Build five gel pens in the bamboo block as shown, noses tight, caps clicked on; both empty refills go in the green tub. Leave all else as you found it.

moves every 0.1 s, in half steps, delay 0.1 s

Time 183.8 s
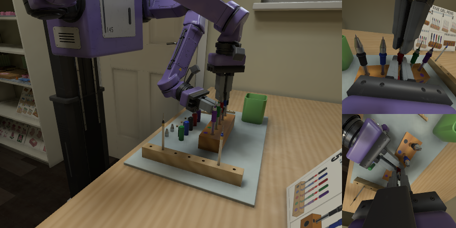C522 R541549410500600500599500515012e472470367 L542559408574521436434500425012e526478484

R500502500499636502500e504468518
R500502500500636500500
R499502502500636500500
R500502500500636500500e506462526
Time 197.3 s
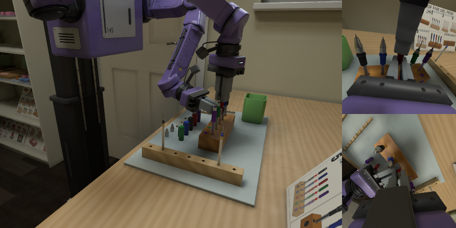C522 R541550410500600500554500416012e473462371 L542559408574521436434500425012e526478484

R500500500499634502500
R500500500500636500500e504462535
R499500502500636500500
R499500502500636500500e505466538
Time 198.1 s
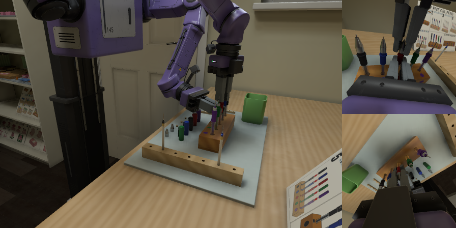C522 R541550410500600500411500455012e475449384 L542559408574520435434500425012e526478484

R499500502500614500500
R499500502500590500510e503486534
R499500502500554500508
hold
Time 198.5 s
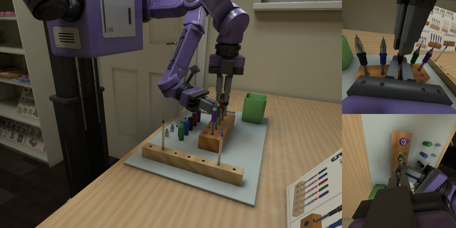C522 R541550410500600500402500520021e476444392 L542559408574520435434500425012e526478484

hold
R501500498500494500500
R500500500500456500500
R500500500500412500500
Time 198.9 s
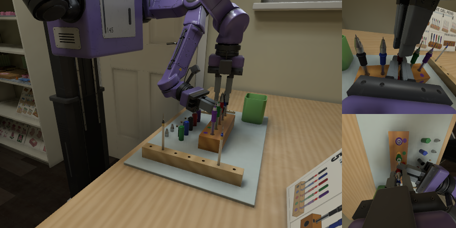C522 R541550410500600500403500524020e476444393 L542559408574521436434500425012e526478484

R500500500500378500500e496524453
R500500500500366500500
R500500500500364500500e496534448
R500500500500364500500
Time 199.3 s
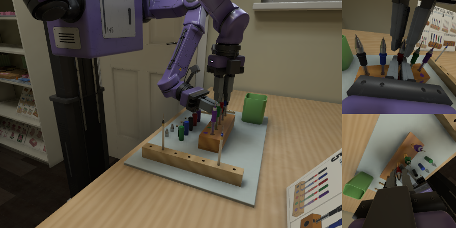C522 R541550410500600500411500455020e475447386 L542559408574521436434500425012e526478484

R500500500500366500500e495538452
R500500500500366500500
R500500500500364500500e495540459
R500500500500364500500
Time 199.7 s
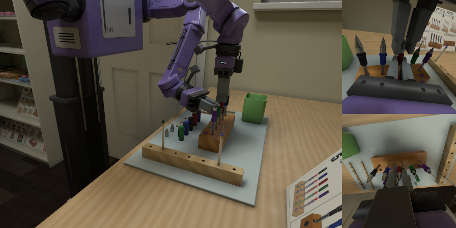C522 R541550410500600500473500404020e475453378 L542559408574521436434500425012e526478484

R500500500500364500500e494542467
R500500500500364500500
R500500500500364500500e495542472
R500500500500364500500
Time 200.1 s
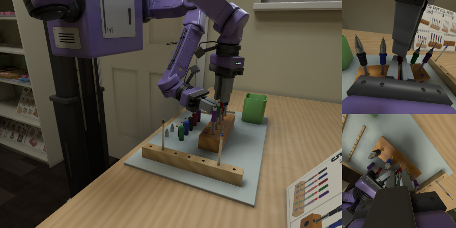C522 R541550410500600500554500416020e474461372 L542559408574521436434500425012e526478484

R500500500500366500500e495542477
R500500500500364500500
R500500500500364500500
R500500500500364500500e496538485
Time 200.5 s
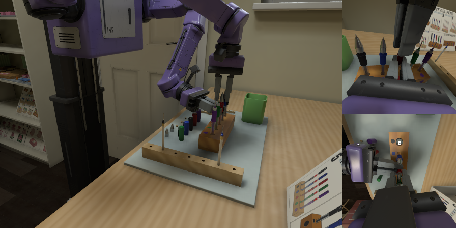C522 R541550410500600500599500484020e473468368 L542559408574521436434500425012e526478484

R500500500500364500500
R500500500500364500500
R500500500500364500500e494536488
R500502500500366500500
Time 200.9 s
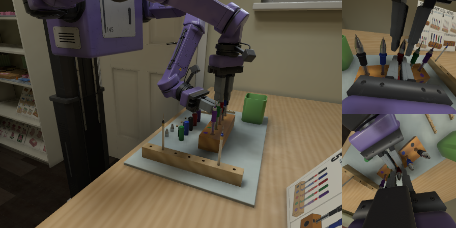C522 R541550410500600500578500562020e472474366 L542559408574521436434500425012e526478484

R500502500500366500500
R500500500500366500500e496534492
R500500500502384501500
R497500500502410501500
